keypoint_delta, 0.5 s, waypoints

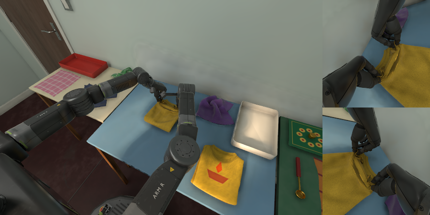R 70 665 594, 1 100 -8, -2 8 100, 0, tips 16 37 125, 23 51 126, 4 52 127, -13 47 122, -28 49 109. L -44 665 660, -8 100 -3, -89 -8 -46, 0, tips 13 -37 125, 19 -51 126, 4 -51 126, -13 -47 122, -27 -49 109. Base. Camera 725, -4 74 67, 100 5 0

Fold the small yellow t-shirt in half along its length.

R488501480499501500499501500t502524491i497487494m501492496r500499500l500501500 L487501481500501499500501499t505475490i500514495m500506497r500499500l499500500 B521499500
